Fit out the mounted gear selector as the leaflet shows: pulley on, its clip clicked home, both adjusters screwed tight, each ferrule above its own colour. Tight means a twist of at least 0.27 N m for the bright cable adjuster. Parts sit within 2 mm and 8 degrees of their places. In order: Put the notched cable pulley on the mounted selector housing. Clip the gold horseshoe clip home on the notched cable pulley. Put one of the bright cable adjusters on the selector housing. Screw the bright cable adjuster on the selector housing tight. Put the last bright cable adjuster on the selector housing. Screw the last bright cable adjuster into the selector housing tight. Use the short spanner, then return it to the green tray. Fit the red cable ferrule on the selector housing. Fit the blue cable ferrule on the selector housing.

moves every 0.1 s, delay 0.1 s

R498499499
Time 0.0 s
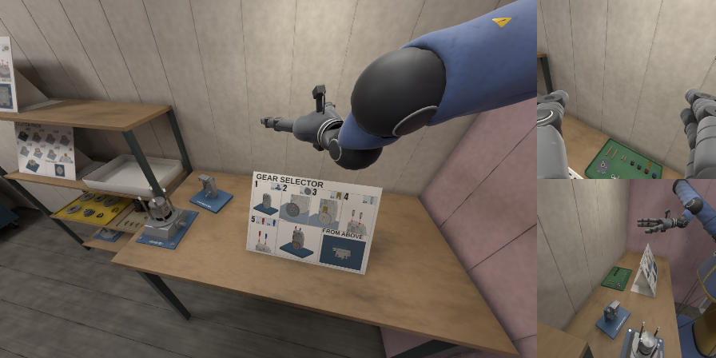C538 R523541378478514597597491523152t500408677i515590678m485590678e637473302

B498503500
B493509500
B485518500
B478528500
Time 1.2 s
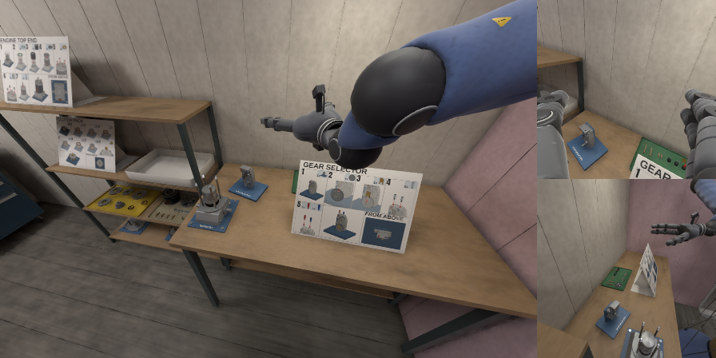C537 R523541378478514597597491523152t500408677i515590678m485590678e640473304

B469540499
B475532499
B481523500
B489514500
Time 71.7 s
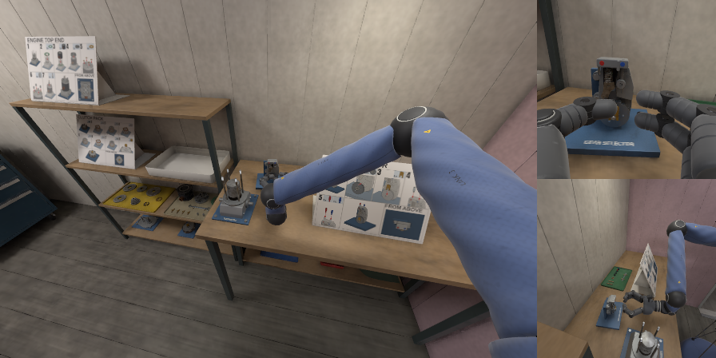C538 R512630427503504600600499497022t500477658i515521660m485521660e591542353

hold
Rt500500501
Rt500492508i500508507m500508507
Rt500474518i500529518m500529518
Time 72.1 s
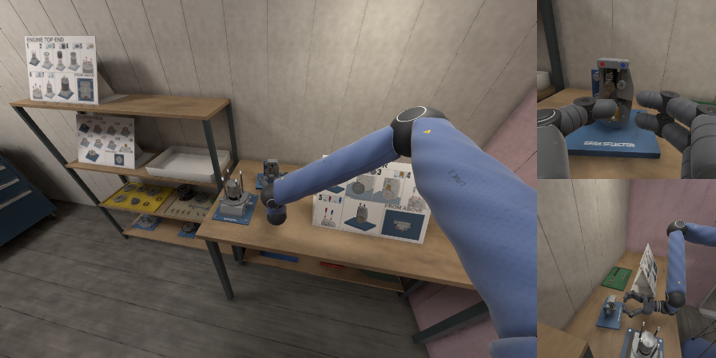C538 R512630427503504600600499497022t500477659i515521660m485521661e592542352

Rt500448519i500548519m500547519
Rt500442511i500555511m500555511
Rt500460502i500539502
Rt500479497
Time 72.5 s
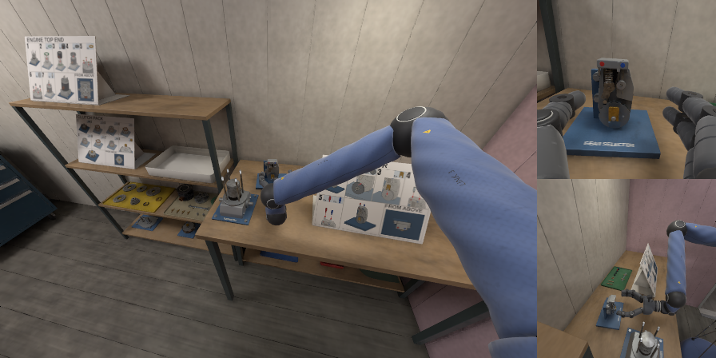C538 R512630427503504600600499497128t500422680i515573681m485573681e591542353

Rt500491498i500512498m500512498
hold
Rt500498499m500505499
R499497498t500504500i500496500m500496500
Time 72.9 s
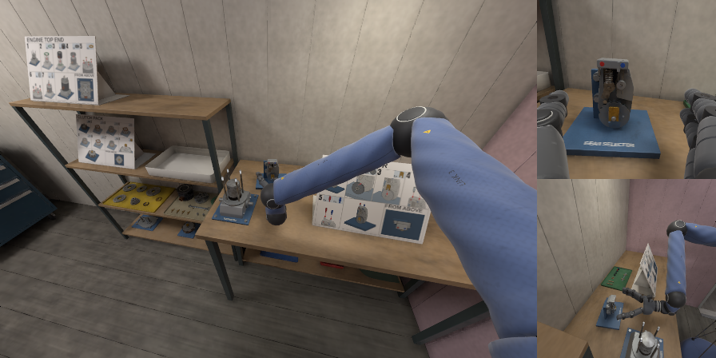C538 R512630427503504600600499497152t500408677i515590678m485590678e591542353

R499488496t500512500i500488500m500488500
R499476495498500500500t500511500
R502463500490501500500t500510499i500490499m500490499
R506455506481501501500t500507499i500489499m500490499e525441484
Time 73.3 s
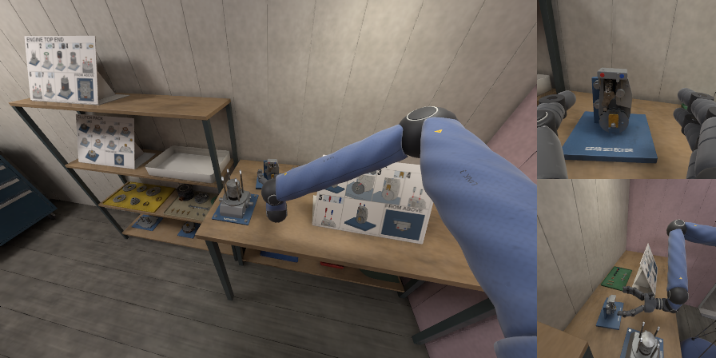C538 R513624426504507600600499496137t500419677i515579678m485579679e596542351

R507454510475501502500t500506500i500489500m500490500e532442480
R506456512474501502500t500506500i500488500m500489500e531449478
R505465510477501501500t500507500i500487500m500488500e524464482
R504473509482500501500t500507500i500488500m500489500e516476487
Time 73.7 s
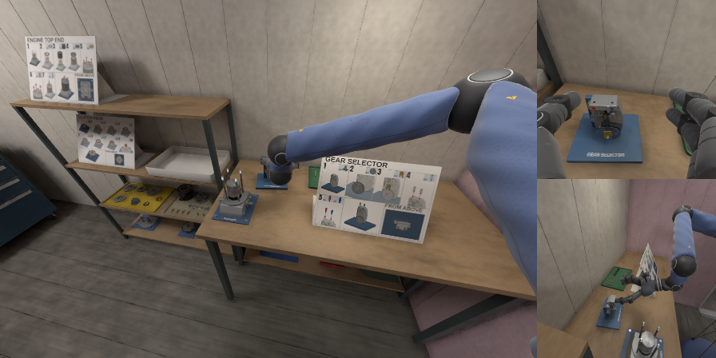C538 R516607431506539592600500494117t500427677i515566678m485567678e608522344

R502486505489500501500t500508500i500488500m500489500
Rt500508500i500488500m500488500
Rt500509500i500488500m500488500
R499499499t500509500i500488500m500488500
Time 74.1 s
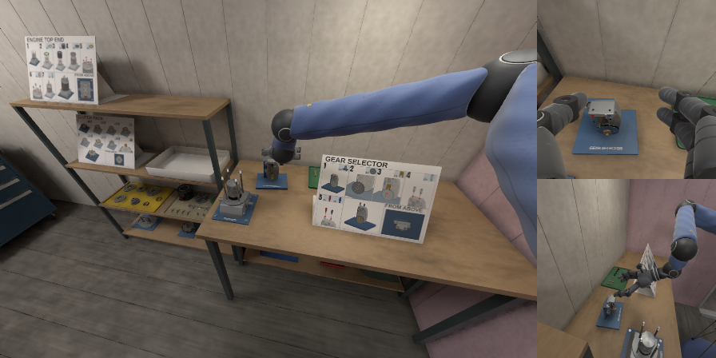C538 R517602432505551586600500494093t500437677i515551678m485553678e612515341

Rt500509500i500488500m500488500
Rt500509500i500488500m500488500
Rt500509500i500488500m500488500
Rt500511500i500488500m500488500
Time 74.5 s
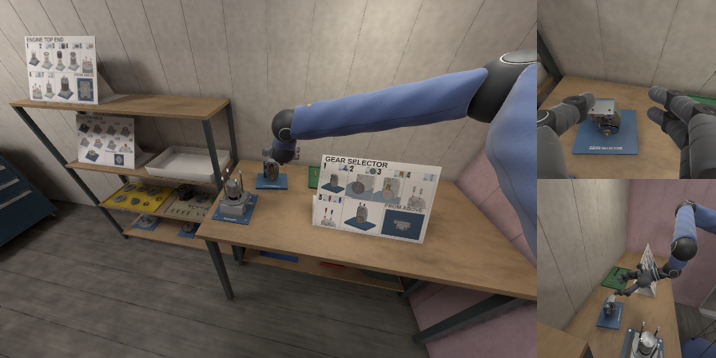C538 R517602432505551586600500494068t500447677i515537678m485539678e612515341

Rt500512500i500488500m500487500
Rt500512500i500488500m500487500
Rt500512500i500490500m500488500
Rt500513500i500495500m500494500
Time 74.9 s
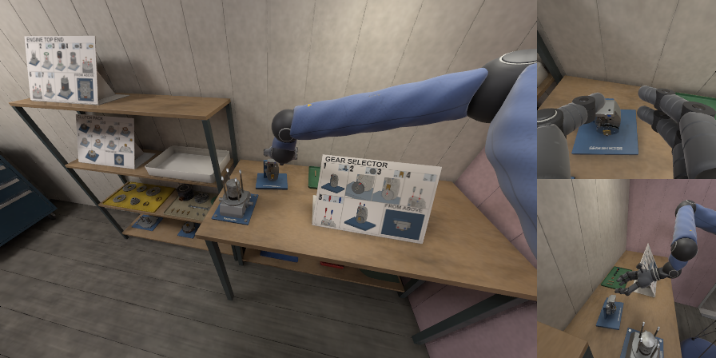C538 R517602432505551586600500494041t500461677i515523678m485525678e612515341

Rt500513500i500497500m500496500
Rt500513500 B504505500
Rt500504499i500495499m500495499 B513513500
Rt500503500i500499500m500499500 B524521500
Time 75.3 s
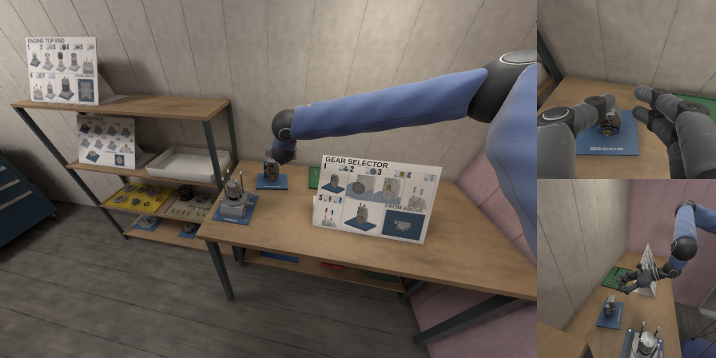C537 R517602433505551586600500494021t500476677i515519678m485519678e612515341

Rt500505498i500497499m500496499 B532528500
Rt500513496i500493497m500493497 B538535501
Rt500501500i500501500m500501500 B542539501
Rt500499501i500503501 B544539500
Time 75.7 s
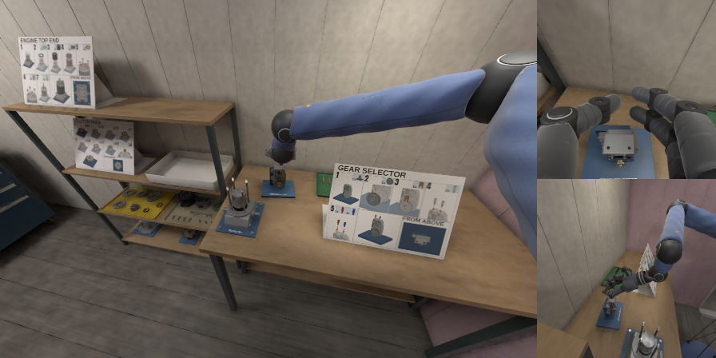C538 R517603433505551586600500494008t500484674i515514676m485514677e613516338

B543538500
B537534501
B530528501
B521519501
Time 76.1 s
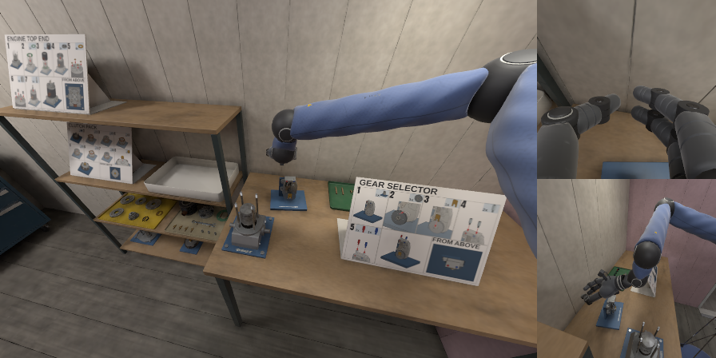C538 R518603432505551586600500494015t500480676i515518678m485518678e614515338

B512510500
hold
hold
hold
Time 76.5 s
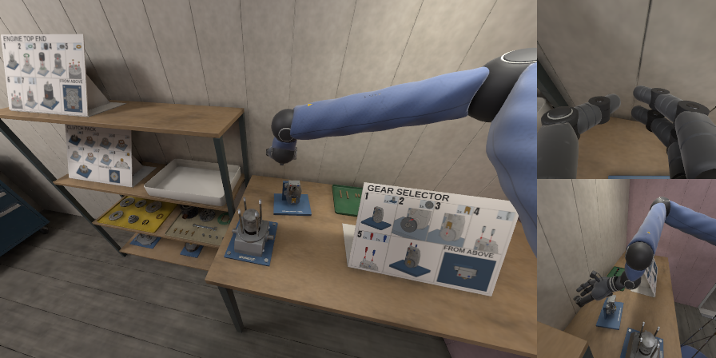C538 R518602432505551586600500494015t500480676i515518678m485518678e612515340

hold
hold
hold
hold
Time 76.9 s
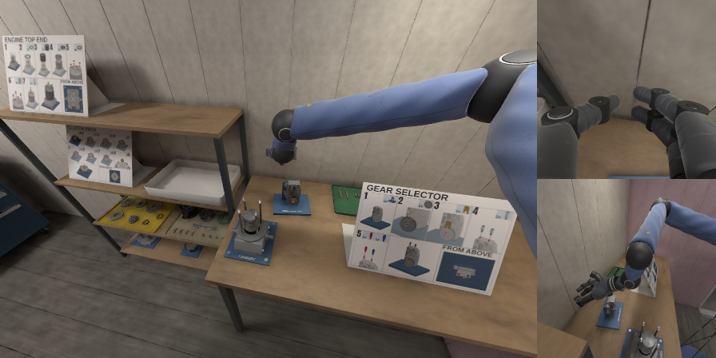C538 R518602432505551586600500494015t500480676i515518678m485518678e612515341

R506497494499504507500
R514495490497510516500
R522493485495515524500
R526492482494519530500
